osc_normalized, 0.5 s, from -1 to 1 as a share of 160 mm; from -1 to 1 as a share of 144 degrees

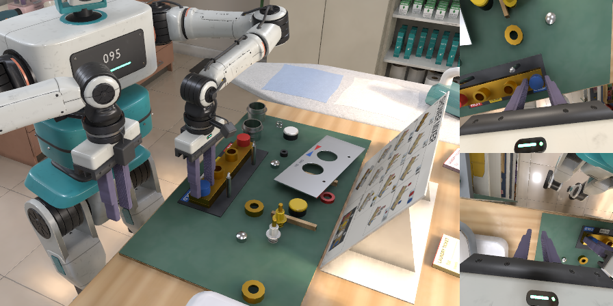R 374 -204 172, 0 0 -100, -20 98 0, 26. L 362 46 59, 0 0 -100, 9 -100 0, 45. Base. Camera 944 -594 762, -50 65 -57, 79 62 0

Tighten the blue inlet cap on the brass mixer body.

[0.000, 0.000, 0.000, 0.000, 0.000, 0.000, 0.59, -0.001, 0.000, -0.002, -0.001, 0.000, 0.428, 0.30, 0.000, 0.000, 0.000]
